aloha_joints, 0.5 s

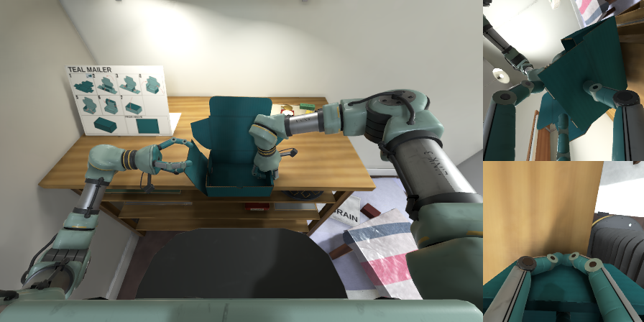R joints 91 19 -113 95 -121 91 74, 487 -107 12, 1 -17 -99, -91 41 -7, 2, tips 0 -8 144, 2 1 143, -15 8 138. L joints 19 35 -4 99 -92 92 89, 462 170 148, 13 -98 -12, -2 12 -99, 69, tips 0 43 147, 37 -21 147, -37 -21 147. Torso joints 357. Base. Head 0 50. Camera 100 1 567, 64 0 -77, 0 -100 0
[0.330, 0.618, -0.075, 1.728, -1.614, 1.613, 1.548, 0.49, 0.000, 0.043, 0.147, 0.037, -0.021, 0.147, -0.037, -0.021, 0.147, 1.581, 0.335, -1.967, 1.664, -2.120, 1.597, 1.300, 0.01, 0.000, -0.008, 0.144, 0.002, 0.001, 0.143, -0.015, 0.008, 0.138, 0.357, 0.000, 0.000, 0.000, -0.001, 0.871]

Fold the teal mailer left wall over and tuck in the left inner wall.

[0.373, 0.512, -0.139, 1.601, -1.591, 1.646, 1.419, 0.49, 0.000, 0.042, 0.147, 0.037, -0.022, 0.147, -0.037, -0.021, 0.147, 1.564, 0.325, -1.976, 1.651, -2.126, 1.590, 1.303, 0.11, 0.000, 0.014, 0.129, -0.027, -0.015, 0.116, -0.002, 0.001, 0.133, 0.357, 0.000, 0.000, 0.000, 0.000, 0.871]
